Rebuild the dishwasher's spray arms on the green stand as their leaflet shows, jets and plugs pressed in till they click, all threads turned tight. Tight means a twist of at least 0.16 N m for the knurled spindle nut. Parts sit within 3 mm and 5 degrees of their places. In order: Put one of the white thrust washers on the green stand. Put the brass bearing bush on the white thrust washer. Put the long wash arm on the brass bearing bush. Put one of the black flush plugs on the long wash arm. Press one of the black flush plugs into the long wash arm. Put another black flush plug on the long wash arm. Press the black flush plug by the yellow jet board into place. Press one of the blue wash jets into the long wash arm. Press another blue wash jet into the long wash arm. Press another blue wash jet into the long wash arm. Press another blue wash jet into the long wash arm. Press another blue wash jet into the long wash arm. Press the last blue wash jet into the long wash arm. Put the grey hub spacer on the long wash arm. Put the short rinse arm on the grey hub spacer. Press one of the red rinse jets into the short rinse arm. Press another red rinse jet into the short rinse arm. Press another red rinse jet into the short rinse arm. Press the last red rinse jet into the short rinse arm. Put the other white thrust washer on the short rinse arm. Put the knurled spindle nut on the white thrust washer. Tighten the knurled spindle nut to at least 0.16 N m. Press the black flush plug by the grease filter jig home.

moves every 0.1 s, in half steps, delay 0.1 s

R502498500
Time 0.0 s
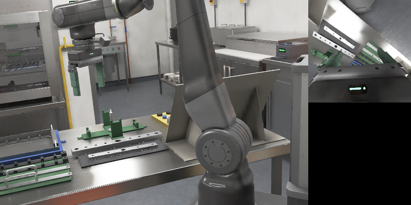C515 R445561523500600500450500413110e516481467

R507494494
R514488489
R525474481
R538462474
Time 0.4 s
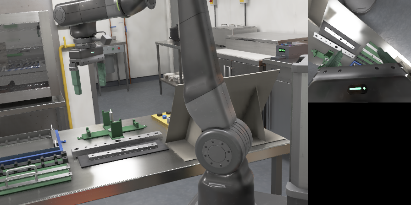C515 R447559522500600500450500413110e517481466

R545456468
R546456466
R539464472
R527474482
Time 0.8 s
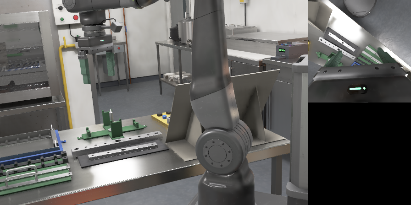C515 R456550515500600500450500413110e528479460

R514484491
hold
hold
hold
B498498500
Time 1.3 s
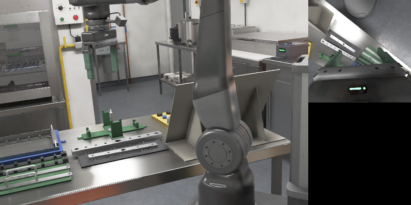C515 R459547513500600500450500413110e532479458

B492494500
B485489500
R506498499 B477483500
B470478500
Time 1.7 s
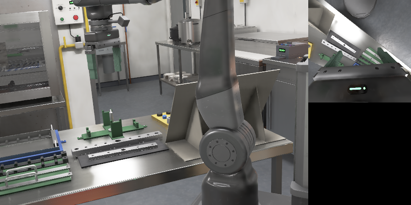C515 R463547514500600500450500413110e536479458

B464474500
B458470499
B454466499
B450463500
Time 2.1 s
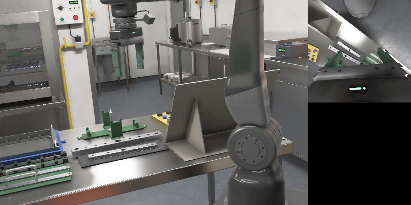C515 R482547516500600500450500413110e556479460

B448461500
B446460500
B445460499
B446461499
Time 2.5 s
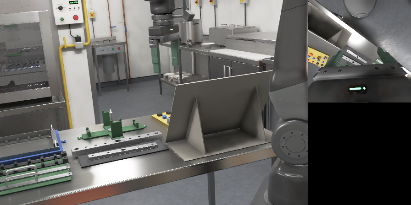C515 R511547519500600500450500413110e584479464

B448462500
B451464500
B455467500
B459470500
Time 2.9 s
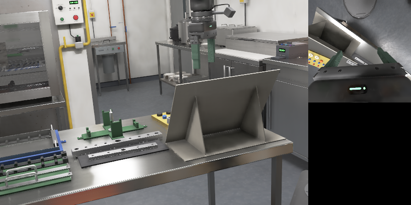C515 R540547523500600500450500413110e613479467

B465474500
B471479499
B478484499
B486489500
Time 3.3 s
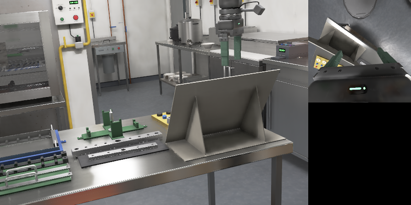C515 R560547525500600500450500413110e632479469

B493495500
B497497503
B497495509
B493490516
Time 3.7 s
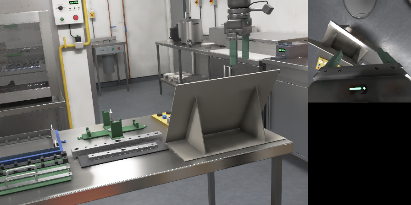C515 R564547525500600500450500413110e637479470

B489484524
B486478532
B483473539
B480469545
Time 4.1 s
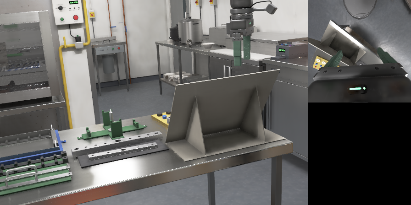C515 R567547522500600500456500410110e644479472

B478465552
B476461558
B474457563
B472454568
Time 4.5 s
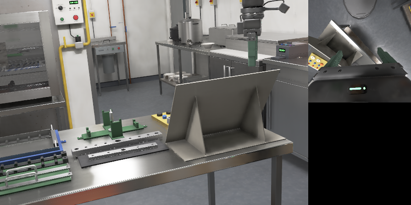C515 R574547516500600500471500404110e658479479

B470451572
B469449575
B468447578
B467445580
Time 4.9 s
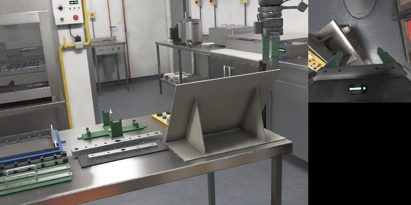C515 R585547510500600500493500400110e675479492

B467444581
B467444582
B467444582
B468445580
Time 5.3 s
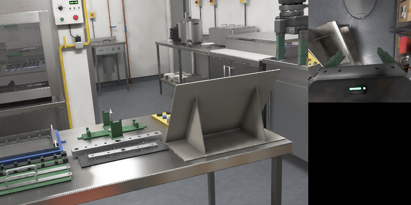C515 R599547506500600500518500402110e690479511

B468446578
B469448576
B470450573
B472453569
